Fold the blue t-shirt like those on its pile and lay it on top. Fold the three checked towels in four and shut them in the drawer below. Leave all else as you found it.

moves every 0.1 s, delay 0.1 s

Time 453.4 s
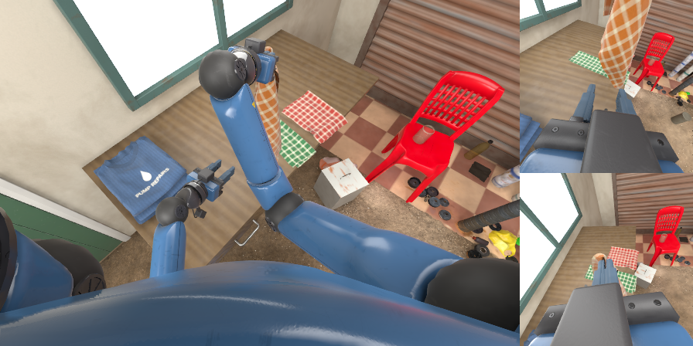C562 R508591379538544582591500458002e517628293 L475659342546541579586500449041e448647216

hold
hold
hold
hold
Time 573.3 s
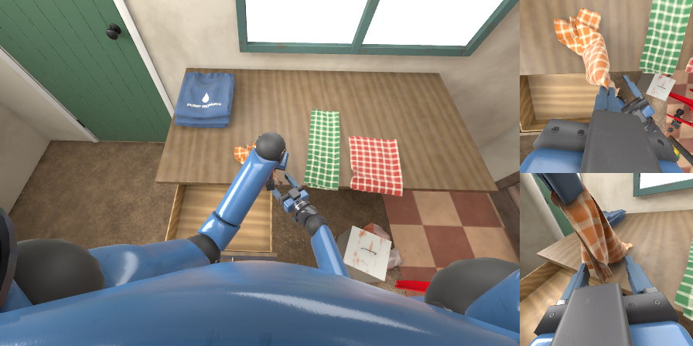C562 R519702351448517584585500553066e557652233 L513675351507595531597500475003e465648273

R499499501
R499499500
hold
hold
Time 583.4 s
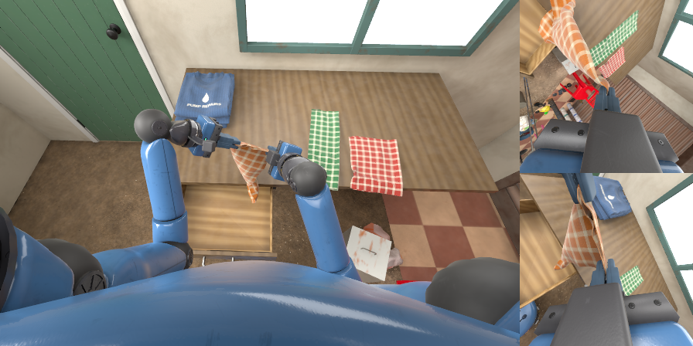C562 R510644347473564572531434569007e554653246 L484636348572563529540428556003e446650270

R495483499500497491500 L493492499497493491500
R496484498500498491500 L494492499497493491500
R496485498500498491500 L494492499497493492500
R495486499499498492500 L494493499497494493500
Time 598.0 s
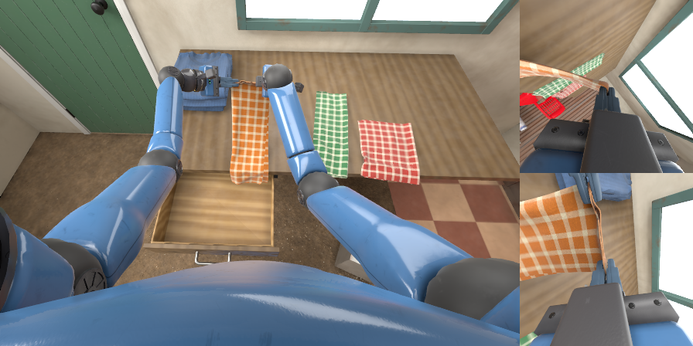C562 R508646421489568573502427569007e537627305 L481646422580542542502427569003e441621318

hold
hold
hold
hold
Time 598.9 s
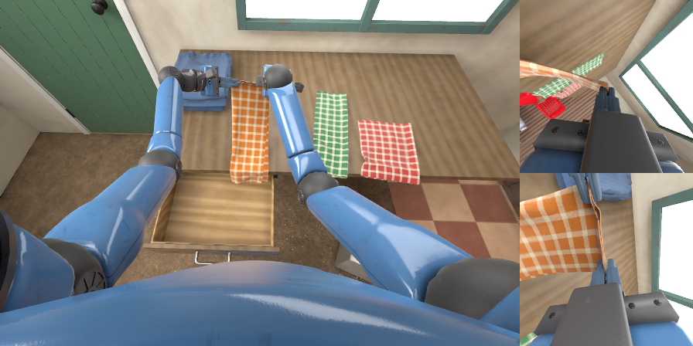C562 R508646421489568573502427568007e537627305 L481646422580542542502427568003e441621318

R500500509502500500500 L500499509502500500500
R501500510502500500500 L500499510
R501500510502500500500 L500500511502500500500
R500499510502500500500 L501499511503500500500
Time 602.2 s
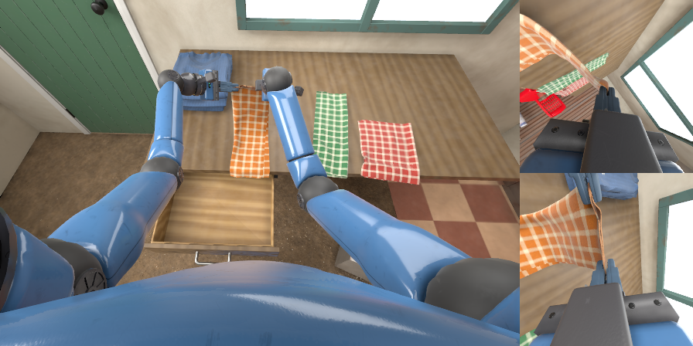C562 R507648415489572569503431572007e537629302 L481648416580544540502431573003e442626313

R500507482496500500500 L500507482497500500500
R499508483496500500500 L500508482496500500500
R499509483497500500500 L499509483497500500500
R500510483498500500500 L499511483498501500500
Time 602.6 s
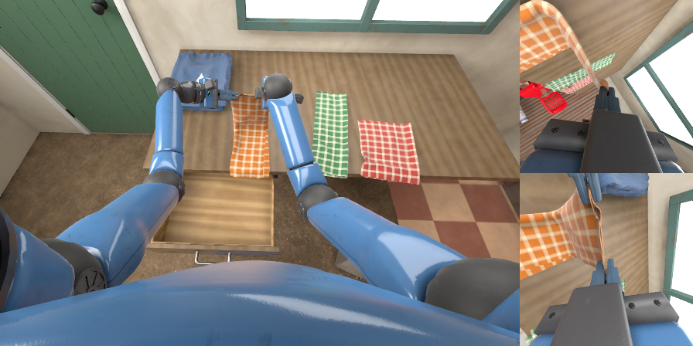C562 R507652408489575565503435576007e538633297 L481652408580546538502435576003e442632307

R500511483 L499511483
R499512483 L500512484500500500500
R500513484 L500513484
R500514484501500500500 L500514484501500500500
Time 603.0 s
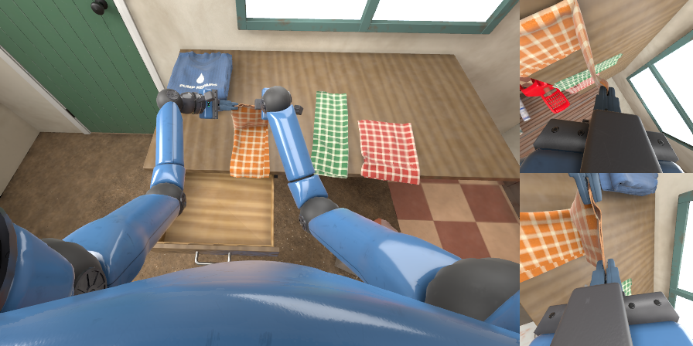C562 R507657400489576565503435576007e539638291 L480657401580547537503435576003e442637300

R500515484 L499515484
R499515485501500500500 L499515485501500500500
R499515485501500500500 L499515485501500500500
R500515484 L500515485501500500500
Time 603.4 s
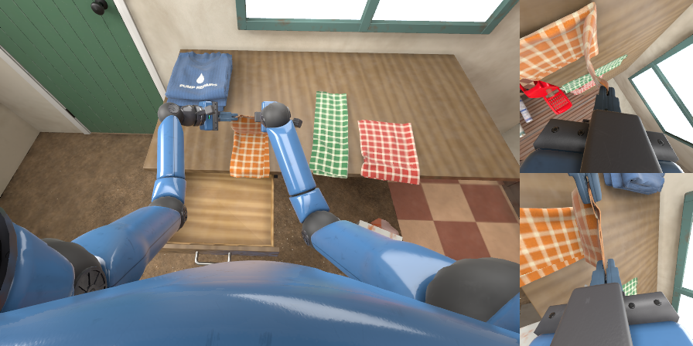C562 R506664394489575566503434575007e540642283 L480664395580546538503434575003e442641293

R500514484501499500500 L500514485501500500500
R500513485502499500500 L499513485501500500500
R499513485502500500500 L499513485502500500500
R499513485 L499513485
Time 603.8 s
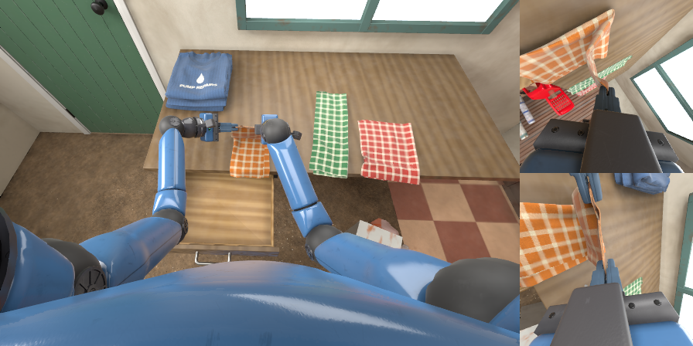C562 R506670387489573567502432574007e542646275 L480670388581545539503432574003e443645286

R500512486501500500500 L499513486501500500500
R500512487502500500500 L500512487502500500500
R500512487 L500511487
R500510487501500500500 L500510487501500500500
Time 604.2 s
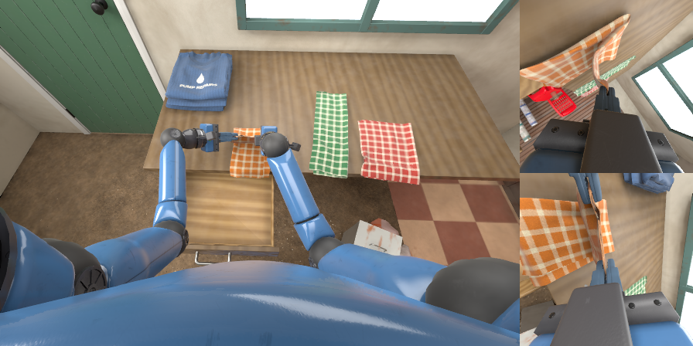C562 R506676381489572569502431572007e545649269 L480676382581544540503431572003e444647280

R499509488502500500500 L500510488501500500500
R499510489 L499509489501500500500
R500509490501500500500 L499509489501500500500
R500508490501500500500 L500508490501500500500
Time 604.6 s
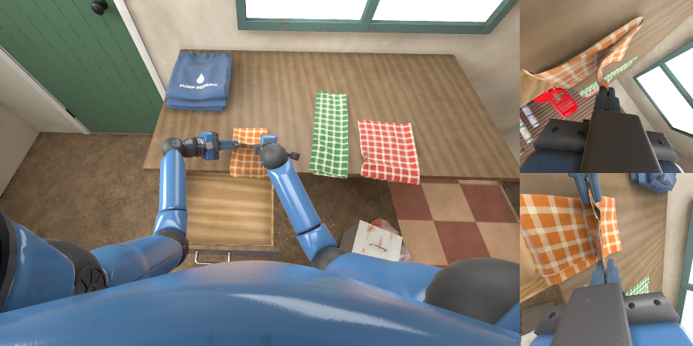C562 R506680376489570570502429571007e546650263 L479680377581543540503430571003e444649275

R500507491 L500508491501500500500
R500507491501500500500 L500507492501500500500
R500506493 L500506493501500500500
R500503496 L499503496
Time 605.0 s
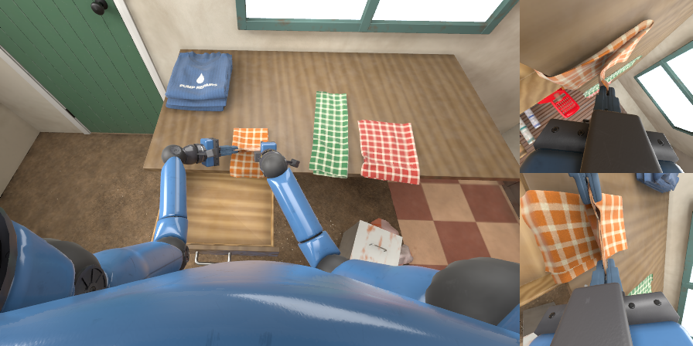C562 R506683372489569571502428570007e548651260 L479683373581543541503428570003e444650271

hold
hold
hold
hold
R500502497501500500500 L500502497
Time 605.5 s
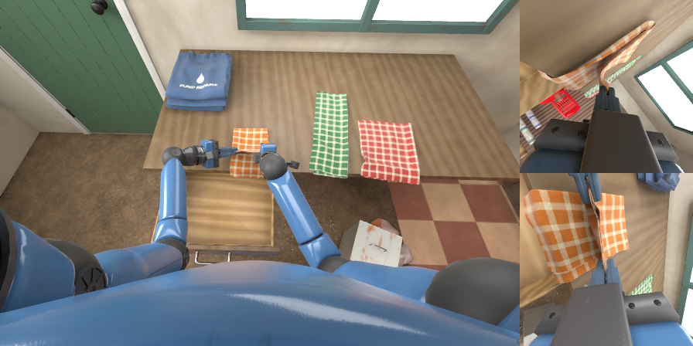C562 R506683372489569571502428570007e548651259 L479683373581543541503428570003e444650270

R500504494 L500504494501500500500
R500506492501500500500 L500505492502500500500
R499507491502500500500 L500506491502499500500
R499510489502500500500 L499508490502499500500
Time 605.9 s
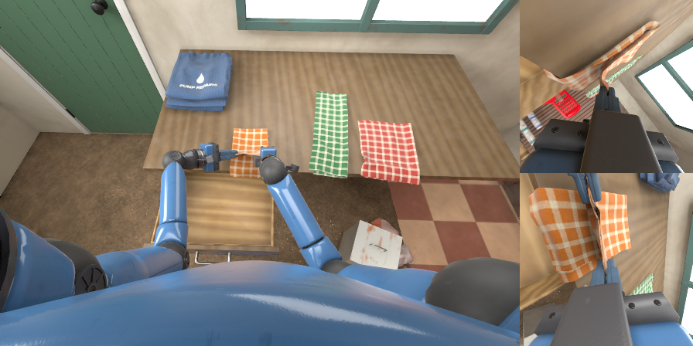C562 R506686369489568573503427568007e549652256 L479686370580542542502427568003e445651267

R500510489502500500500 L499508489502500500500
R500510489502500500500 L500508488
R500510489502500500500 L500508489502500500500
R500509489 L500509489
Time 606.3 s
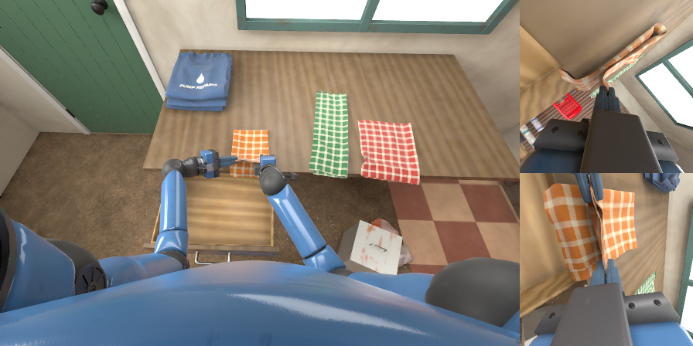C562 R505691364490566575503425566007e551652251 L479689365580541543502425566003e446652262

R500508490502499500500 L499508490502500500500
R499507492 L499506492
R500506493501500500500 L500504494
L500502497
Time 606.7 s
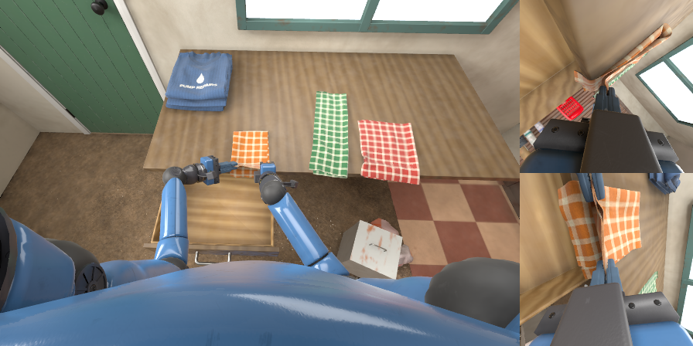C562 R505694361489564576502424565007e553653248 L479692362581540544502424565003e446652259

L500501499
R499500500
hold
hold
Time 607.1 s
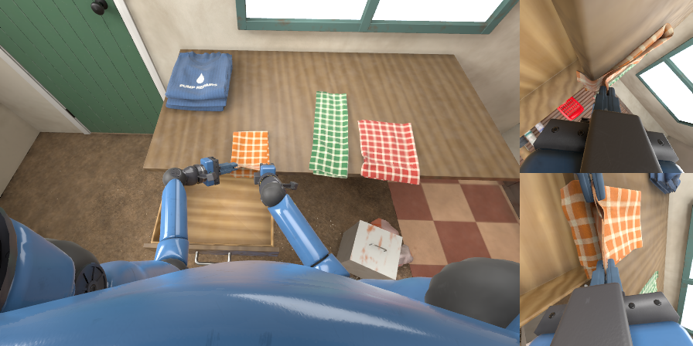C562 R505694360489564576502424565007e553653248 L479692361581540544502424565003e446652259

R501499500500500500505 L500499500501500500506
R501498500500500500510 L500499500501500500514
L500499499
hold
L500499500
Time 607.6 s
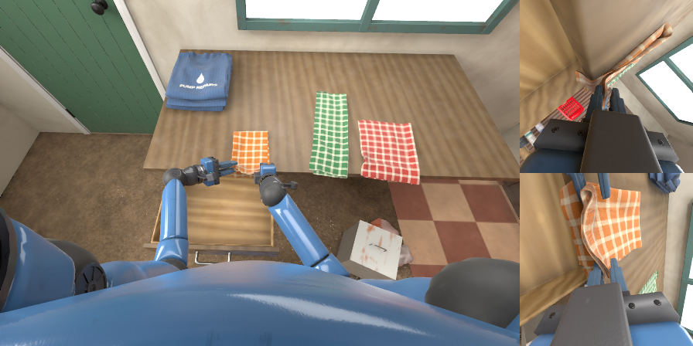C562 R505694360489564576502424565017e553653247 L479692361581539544502423564017e446652258

R500499500500500500505 L500499500500500500505
hold
hold
hold
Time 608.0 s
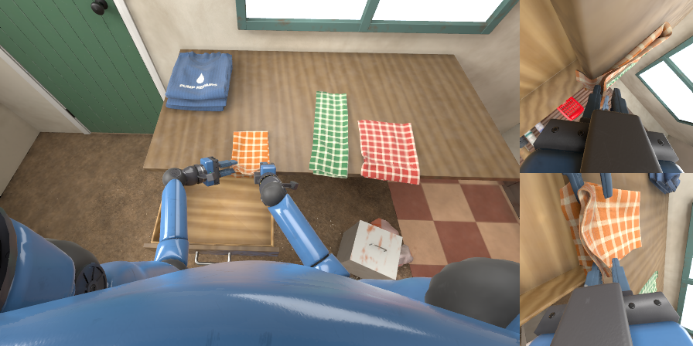C562 R505693360489564576502424565022e553653248 L479692361581540544502423564022e446652258

R500499499 L499499500
R500497497 L496498499
R501494495500500500503 L493496498500500500503
R502491492 L490494496
R502490489500500500504 L488493494500500500504
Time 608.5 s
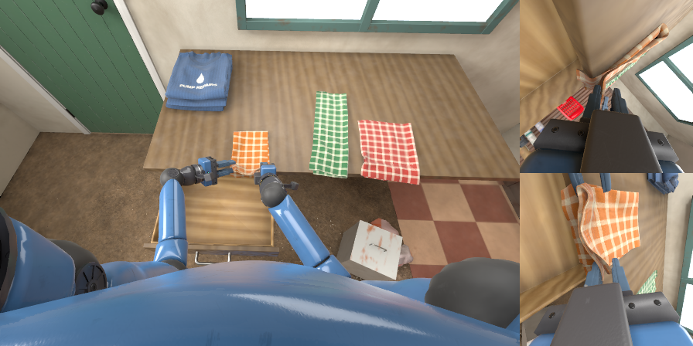C562 R506691358489564576502424565022e554653246 L476690360581540544502423564022e446652258

R501490488 L489494493
R501492489501500500503 L491495493500500500507
R501495491504500500500 L494497494504497501500
R500498493507499500503 L497499494508493503503
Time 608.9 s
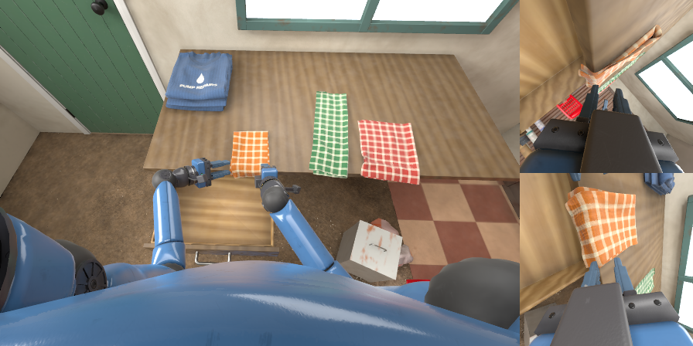C562 R506688354489562578502422563029e557653241 L472688358579539547502422562029e447653254

R499500494510499500500 L498501494509491504500
R499501494511499500503 L499502494510491504503
R499503493510498500500 L499503494511491504500
R499504494510498501503 L499505494511490505503
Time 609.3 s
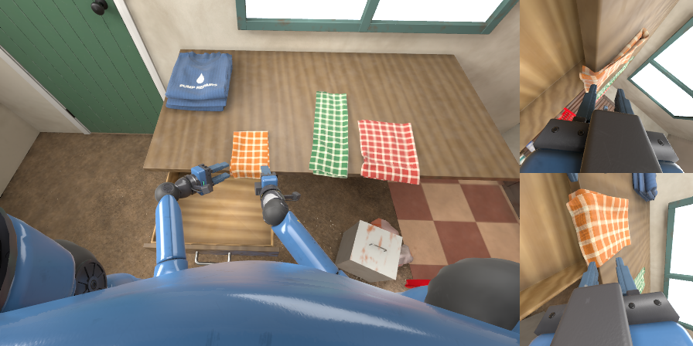C562 R506688351488550586501414550035e561652237 L471689355570535562499413550035e450653243

R499506494511499501500 L499506493510490505500
R499507494511499500504 L500506492510491504504
R499509493511498500500 L501508492511491504500
R498511494511498501503 L502510491511490504503
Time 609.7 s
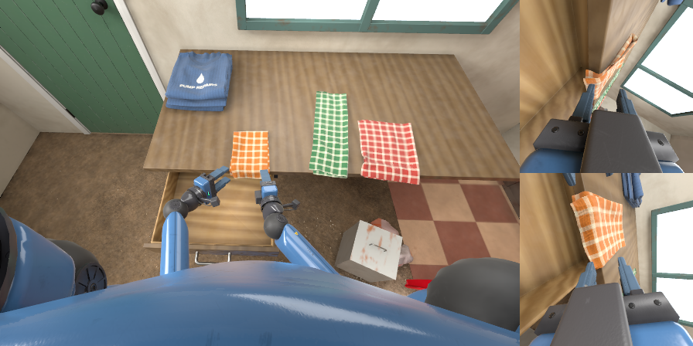C562 R505692348485535593500406535042e564652234 L471692352557528577499406535042e451651232

R498513494510499501500 L503511490511490504500
R498513495509499500500 L504511490510491504500
R499508497506499500500 L502507494506494503500
R499502499 L500503498
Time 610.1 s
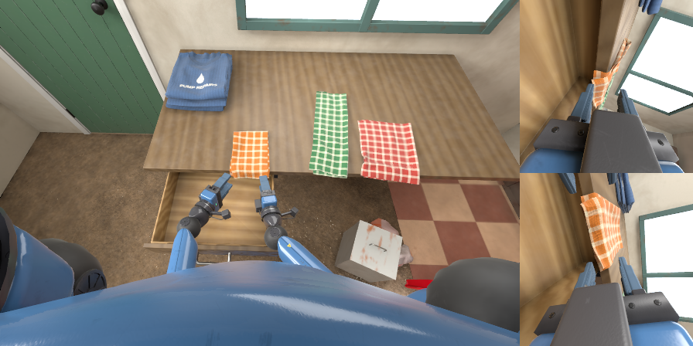C562 R505697346483523596500403523045e564652235 L472697348546520587501403523045e449650225

L500500500500500500500
hold
hold
R499502503500501500500 L504503502
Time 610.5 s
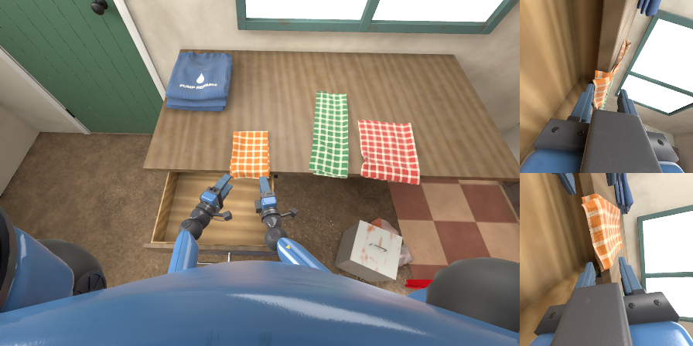C562 R504697346483523596500403523045e564652235 L472697348546520587501403523045e449650225

R498506506500502500500 L507506504
R498508509500503499500 L509507507
R498508511500504499500 L510507508
R498507512500504499500 L510507508
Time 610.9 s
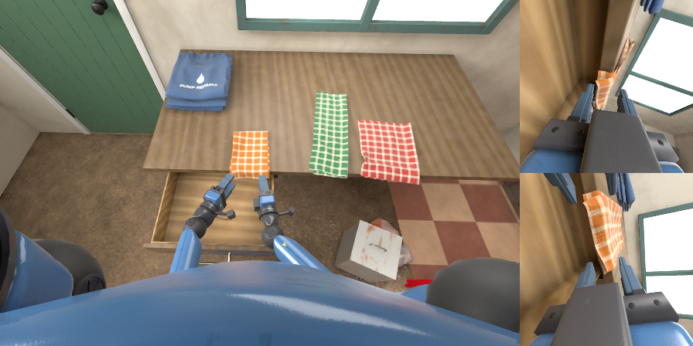C562 R504700350488522597501403523045e560653239 L476700351546520587501403522045e447650229

R498506511500504499500 L508506509
R499504511500503499500 L507503510
R499502511 L505501510
R500501511 L504501510
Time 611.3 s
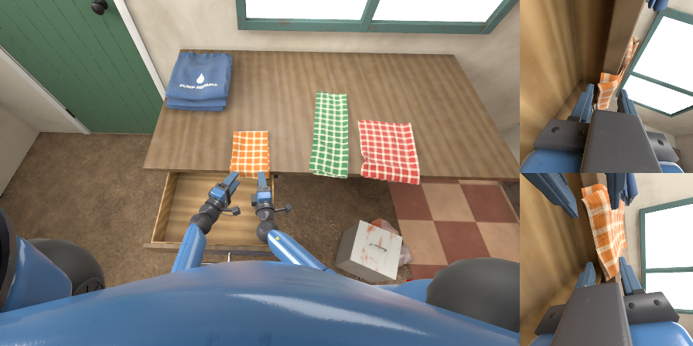C562 R503702355492522597500403522045e555653244 L479701355546520587501403522045e447651234

R500500510 L503501509
R500500508 L502500508
R500500506 L501500506
L501500504
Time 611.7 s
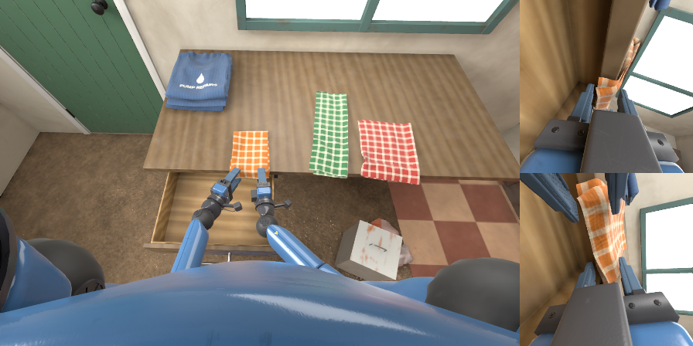C562 R503702358492523597501403523045e553653246 L480702358546520587501403523045e447652237

hold
hold
hold
R500498500 L500498499
R500497500500500500496 L500496499500500500496
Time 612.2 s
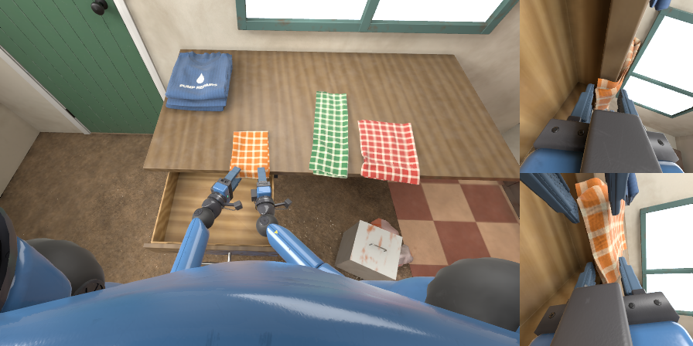C562 R503701359492523597500403523045e553653246 L480702359546520587501403523045e447652238

R500496500 L500496500
R500496499500500500492 L500496499500500500492
R500497497 L499496497
R500497496500500500497 L499497496500500500496
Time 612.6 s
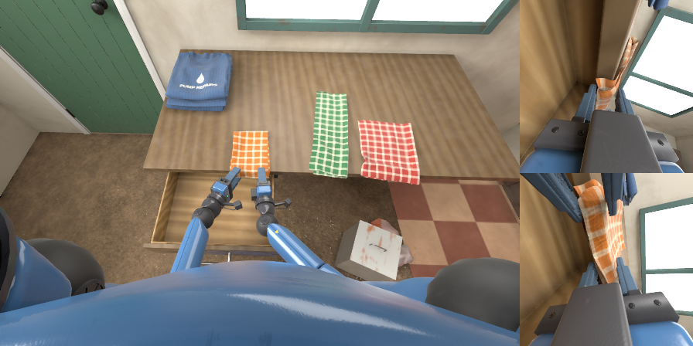C562 R503700358492523597500403523037e554653245 L480700358546520587501403523037e447652236

R500496496 L499497496500500500497
R500496496500500500494 L499497496500500500495
R500497498 L499497498
R500498500500500500495 L500497500500500500489
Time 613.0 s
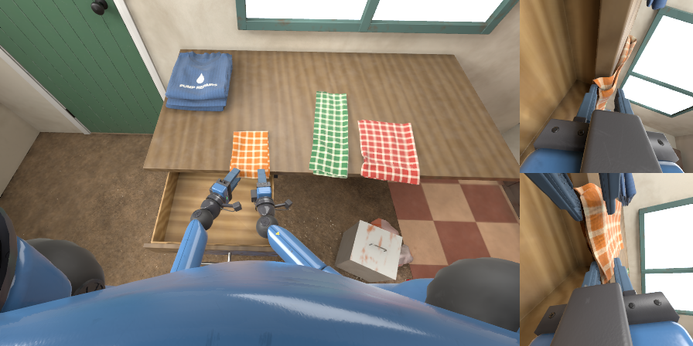C562 R503699357492523597500403523028e555653244 L480699357546520587501403523034e447652234

R500498501 L500498501
R500498501500500500492 L501499502500500500484
R500500501
R500501502500500500492 L501500501500500500492
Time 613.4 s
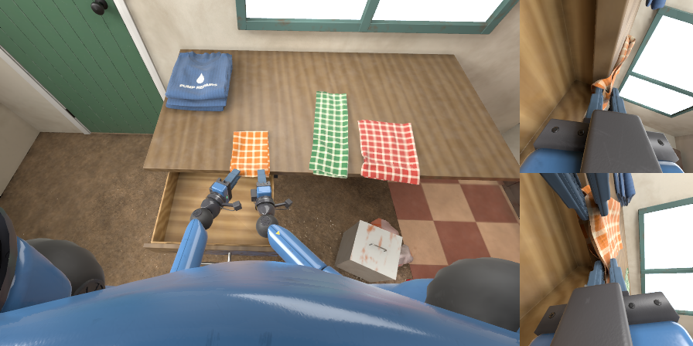C562 R503698357492523597500403523015e555653244 L480698357546521587501403523016e447652235

R500501501500500500492
R500501500500500500495 L500501501500500500494
R500501500 L500502500500500500494
R500501500 L500502500500500500495
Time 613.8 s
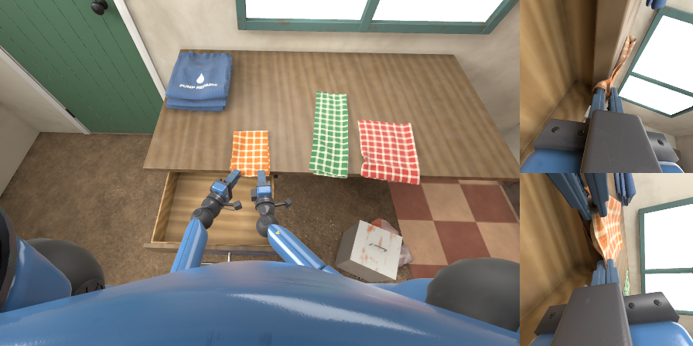C562 R503699357492523597500403523005e555653245 L480699358546521587501403523011e447652235

hold
hold
hold
hold
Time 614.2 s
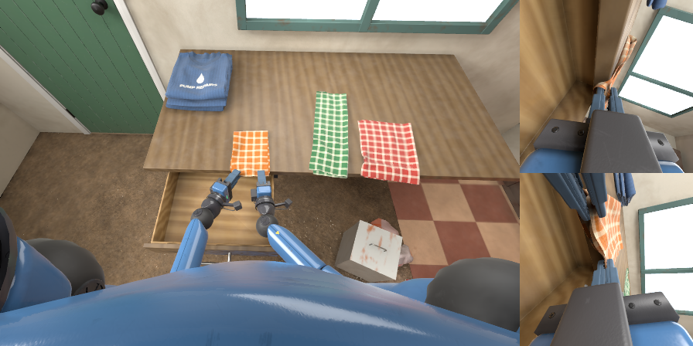C562 R503699358492522597501403522004e555653245 L480699358546521587501403523011e447652235

hold
R500501498 L500500498
R500501495 L500500495
R500501494 L500499495
R500501494 L500499495
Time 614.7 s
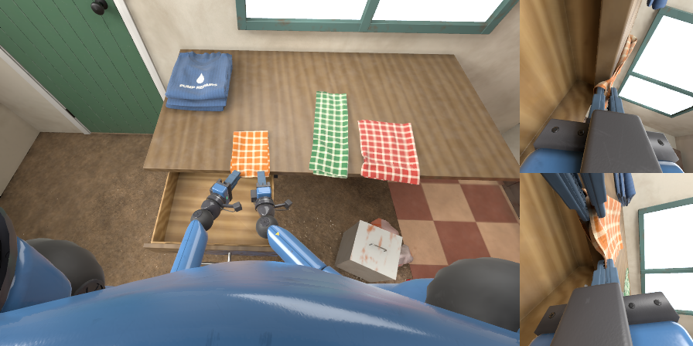C562 R503699356492522597500403522004e556653244 L480699356546521587501403523011e446651234

R500501495 L500500496
R500501496 L500500496
R500501497 L500500497
R500500498 L500500497500500500510
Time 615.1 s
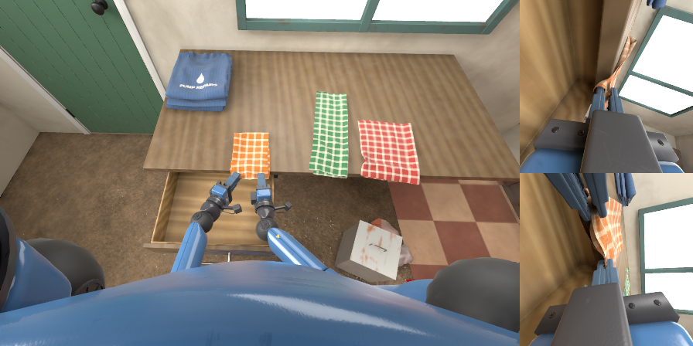C562 R503699354492523597500403523004e556653243 L480699354546521587501403523011e446651232

L500500498500500500503
L500500498500500500517
L500501498
L500502498501500500526
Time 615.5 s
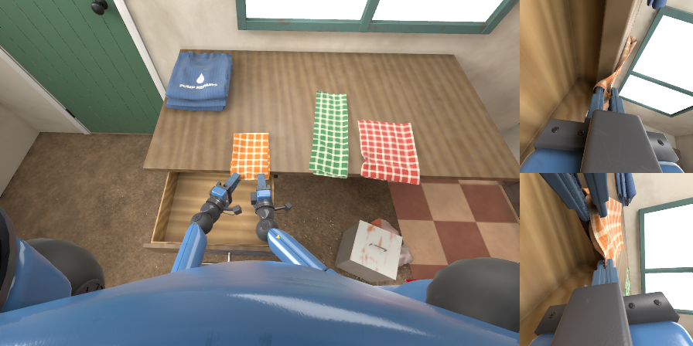C562 R503699354492523597500403523004e556653243 L480699353546521587501403523015e446651232

L500502499
L500502499501500500528
L499502499502499500500
L498502498503499500506
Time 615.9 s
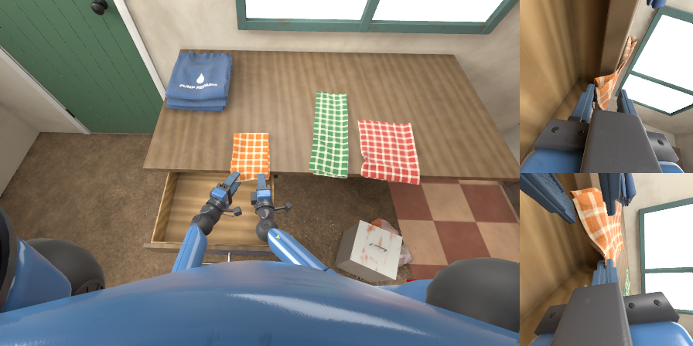C562 R503699354492523597500403523004e556653243 L480700353545519587500402521044e446651232

L497503498504499500500
L496503499504499500506
L496503499504498500500
L496504499504498500505
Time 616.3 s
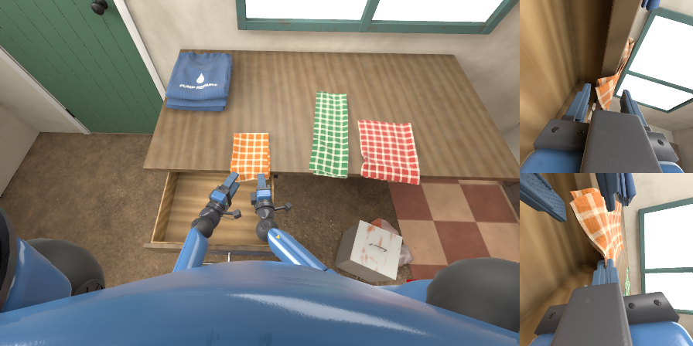C562 R503699354492523597500403523004e556653243 L478702352543514589500401515056e446651232

L496503499504499500500
L496502499503499500503
L498501500502499500500
L499500501502499500500
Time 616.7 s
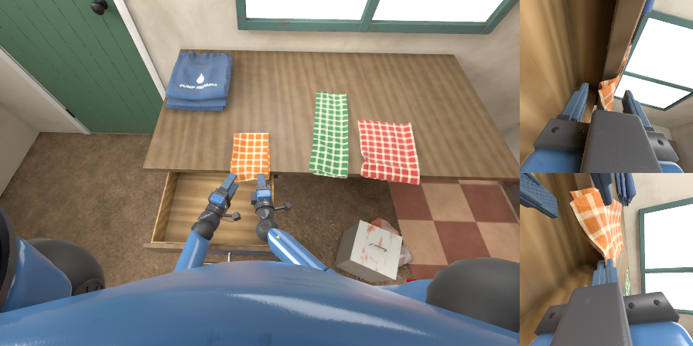C562 R503699354492523597500403523004e556653243 L477703352542509590500401510064e447651234

L500501503
L501501505
L502500507
L503500509
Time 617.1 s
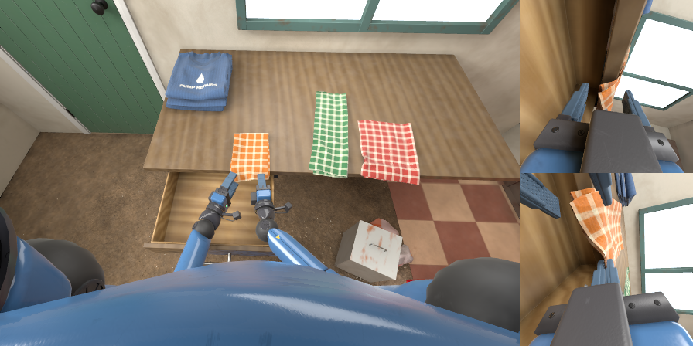C562 R503699354492523597500403523004e556653243 L477703354541508591500400509064e447652236

L504501510
L504500512500500500503
L504500513
L504500512
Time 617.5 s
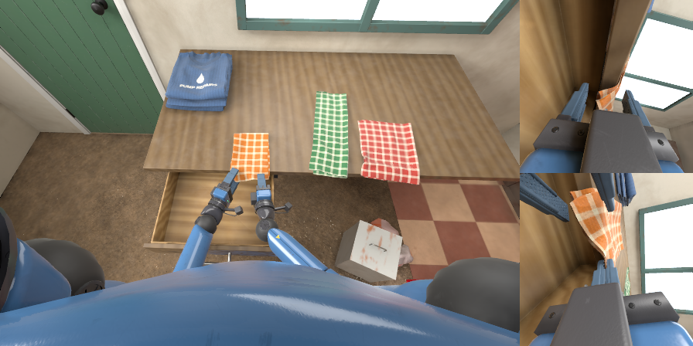C562 R503699354492523597500403523004e556653243 L479703359541508591500400509064e447652241

L503499508
L501500503500500500503
hold
hold
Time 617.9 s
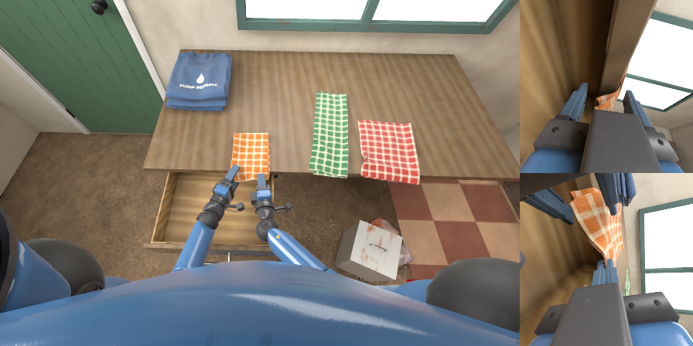C562 R503699354492523597500403523004e556653243 L480703361541508591500400509067e447653243

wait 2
L502498499500500500494
L504496499500500500489
L504496499
L502496499500500500486
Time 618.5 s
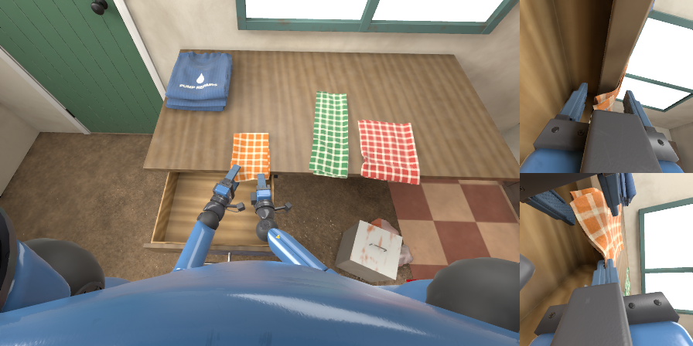C562 R503699354492523597500403523004e556653243 L481702361541508591500400509067e447652242

L500496498
L499497496500500501495
L498498494
L498497493500500500496
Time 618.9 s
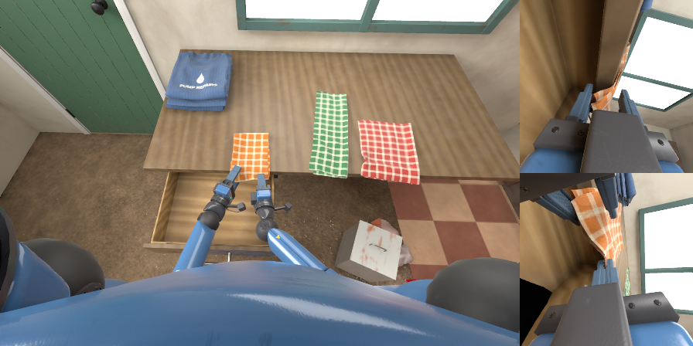C562 R503699354492523597500403523004e556653243 L481701360541508591501400509050e446652240

L498497494
L499497494500500500495
L499497495
L499497495500500500493
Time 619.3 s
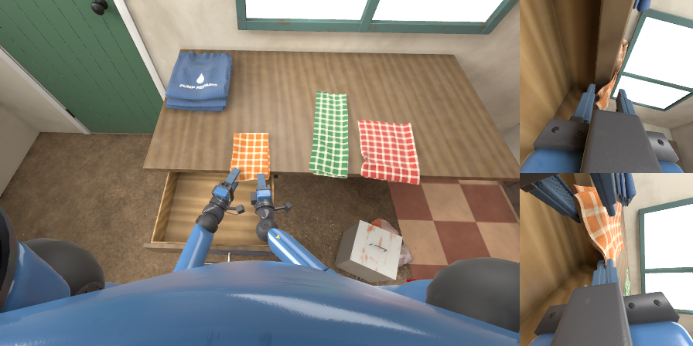C562 R503699354492523597500403523004e556653243 L480700357541509591501400509041e446652237

L498496495
L499497495500500500492
L499498497
L499498498501500499491
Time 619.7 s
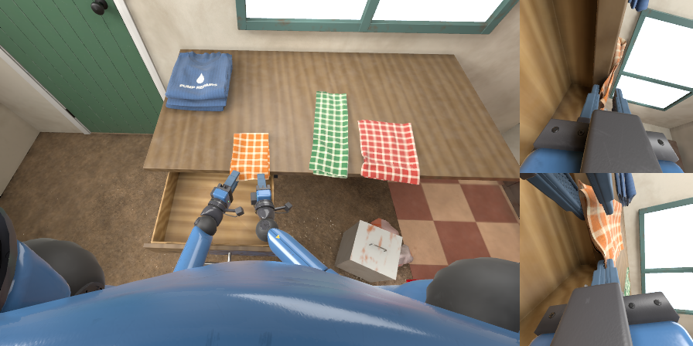C562 R503699354492523597500403523004e556653243 L479698355541509591501400509026e446652234

hold
L500500499500500500500
hold
L500500499500500500493
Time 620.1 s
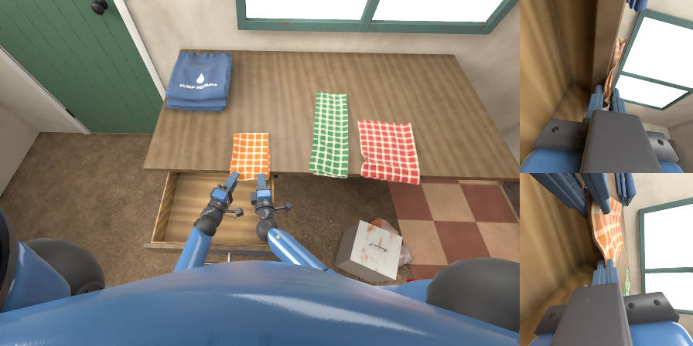C562 R503699354492523597500403523004e556653243 L479698355541508591500400509017e446651234

hold
L500500499500500500497
hold
L501500500500500500504
